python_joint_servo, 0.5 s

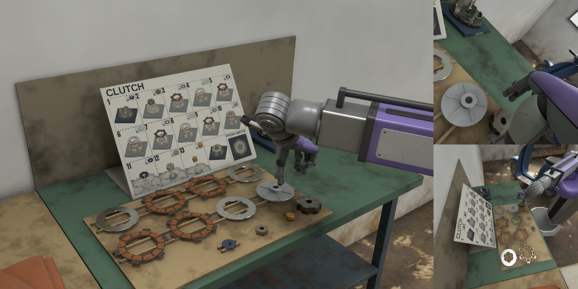R joints -40 93 65 -35 -105 106, 519 248 102, 1 0 -100, 31 -95 0, 68, tips 15 6 122, 23 89 123, 6 89 123, -8 32 78, -18 32 70. Torso joints 638. Base. Camera -258 863 656, 80 -42 -44, -46 -89 1
arm.servo_j([-0.692, 1.618, 0.065, -0.616, -1.829, 1.858])
arm.gripper.move(0.068)
arm.move_thumb(0.015, 0.006, 0.122)
arm.move_index(0.023, 0.089, 0.123)
arm.move_middle(0.006, 0.089, 0.123)
arm.move_ring(-0.008, 0.032, 0.078)
arm.move_little(-0.018, 0.032, 0.070)
torso.move(0.638)
base.move(0.000, 0.000, 0.000)

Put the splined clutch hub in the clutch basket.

arm.servo_j([-0.651, 1.559, 0.044, -0.561, -1.885, 2.045])
arm.move_thumb(0.015, 0.007, 0.122)
arm.move_index(0.023, 0.090, 0.123)
arm.move_middle(0.006, 0.090, 0.123)
